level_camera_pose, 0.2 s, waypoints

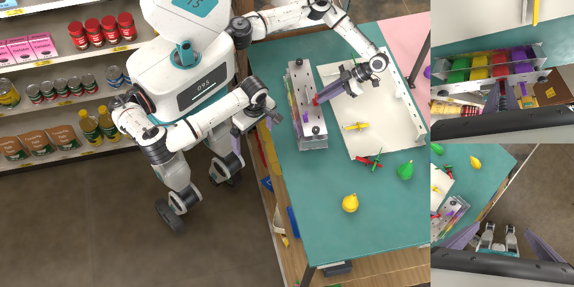R 42 1361 808, 0 100 0, -76 0 -64, 128. L 311 1597 1121, -74 66 -9, 12 -1 -99, 15. Base. Camera 1728, -5 86 50, 100 6 0
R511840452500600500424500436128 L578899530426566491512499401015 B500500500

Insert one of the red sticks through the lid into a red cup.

L578899530426567491512499401030
